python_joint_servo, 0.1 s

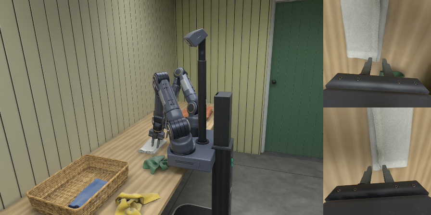R joints 28 36 21 138 -105 30 -2, 338 -228 862, 20 0 -98, 98 2 20, 31. L joints -55 56 -15 119 -43 15 -3, 335 -33 862, 20 0 -98, -98 -1 -20, 30. Torso joints 569. Base. Camera -357 1399 1612, 38 -88 -28, -92 -38 -5
right.servo_j([0.495, 0.625, 0.373, 2.400, -1.838, 0.523, -0.041])
right.gripper.move(0.031)
left.servo_j([-0.961, 0.983, -0.257, 2.085, -0.745, 0.262, -0.052])
left.gripper.move(0.030)
torso.move(0.569)
base.move(0.000, 0.000, 0.000)

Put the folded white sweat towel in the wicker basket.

right.servo_j([0.472, 0.580, 0.423, 2.299, -1.380, 0.567, -0.428])
right.gripper.move(0.043)
left.servo_j([-0.731, 0.912, -0.061, 1.989, -0.683, 0.471, -0.248])
left.gripper.move(0.043)
